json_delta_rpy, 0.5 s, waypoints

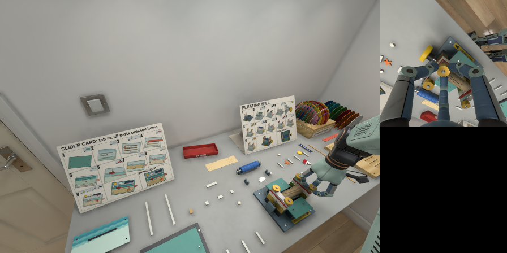R 327 -320 126, 0 0 -100, -46 89 0, 22, tips 0 -20 146, 16 10 146, -16 10 146. Base. Camera 61 202 668, 80 -8 -60, -10 -100 0

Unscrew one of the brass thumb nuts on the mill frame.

{"arm": {"position": {"x": 0.2, "y": -1.4, "z": 0.1}, "rotation": {"roll": 0.1, "pitch": -0.3, "yaw": -32.5}, "grip": 0.23, "thumb": {"thumb_x": 0.0, "thumb_y": -5.6, "thumb_z": 0.1}, "index": {"index_x": 3.8, "index_y": 2.0, "index_z": 0.1}, "middle": {"middle_x": -3.8, "middle_y": 1.9, "middle_z": 0.3}}, "base": {"forward": 0.0, "left": 0.1, "turn_left": 0.0}}
